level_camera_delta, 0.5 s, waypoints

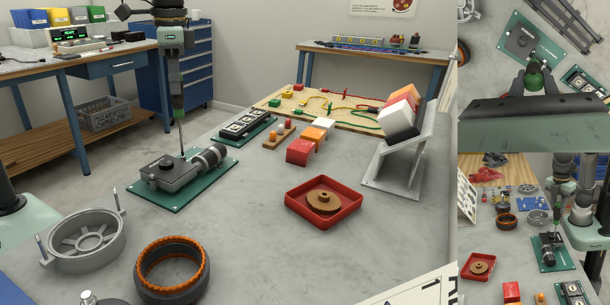R -114 188 637, 0 100 0, -14 0 99, 31. Base. Camera 415, 0 48 88, 100 0 0

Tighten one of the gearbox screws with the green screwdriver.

R501503502499631501491 B500500500
